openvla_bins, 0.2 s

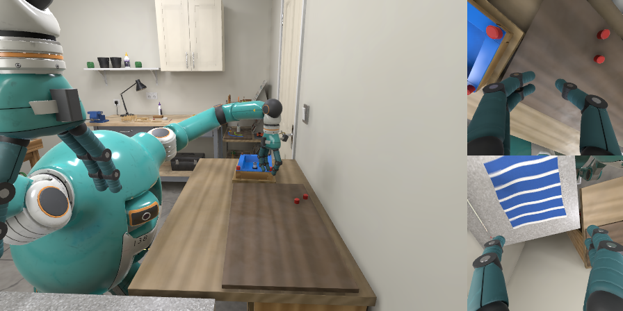R -198 59 291, 1 95 30, 25 -29 92, 126, tips 0 -75 146, 12 74 147, -12 74 147. L 141 54 982, 0 95 30, 49 26 -83, 32, tips 0 25 146, 12 -24 147, -12 -24 146. Base. Camera 454, 0 -95 -30

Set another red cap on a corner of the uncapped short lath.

128 128 128 128 128 128 255 128 128 128 128 128 128 128 128 128 152 136 102 128 113 124 64 128 128 128 128 128 128 128 128 128 128 128 128
